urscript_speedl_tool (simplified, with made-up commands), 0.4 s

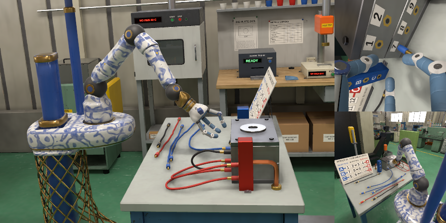R 183 569 1788, 72 67 -19, -62 75 24, 46, tips 0 -31 146, 27 16 146, -27 15 146. Base. Camera 1525, -2 26 97, 100 6 0

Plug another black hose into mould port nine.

speedl(in_tool([-0.016, -0.010, -0.037, -0.20, 0.22, 0.24]), a=5)
rq_move(170)
set_thumb([0.000, 0.000, 0.000])
set_index([0.000, 0.000, 0.000])
set_middle([0.003, 0.000, 0.001])
set_base([-0.001, 0.000, -0.001])
